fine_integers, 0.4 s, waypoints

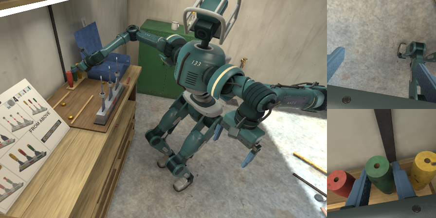R 573 -548 875, 63 -53 -57, -65 -76 0, 33. L 310 471 1043, 0 0 -100, 0 -100 0, 110. Base. Camera 755 639 1481, -50 -61 -61, -82 55 13
57326,-54759,87453,23773,-8698,12432,3288,31017,47063,104348,31410,-12,8,11000,0,0,0

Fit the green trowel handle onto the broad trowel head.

51083,-47173,98080,26724,-3039,13981,31,31014,47066,104349,31408,-16,13,11000,-6,5,0
